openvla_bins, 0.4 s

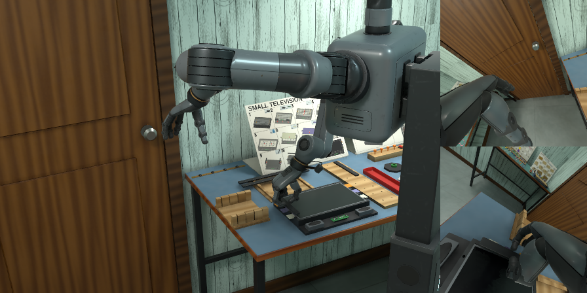R 230 200 1850, 13 89 43, -97 20 -12, 4, tips 17 31 109, 25 59 109, 6 45 64, -13 42 57. L -94 -31 1577, 5 92 38, 81 19 -56, 96, tips 17 13 122, 29 -106 123, 6 -107 125, -18 -107 121. Base. Camera 968, -5 -92 -39

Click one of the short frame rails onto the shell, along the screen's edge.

126 137 130 129 125 128 0 128 128 128 128 128 128 128 128 128 128 128 128 128 128 128 128 128 128 255 128 128 128 128 128 128 128 128 128 128 128 128 128 128 128
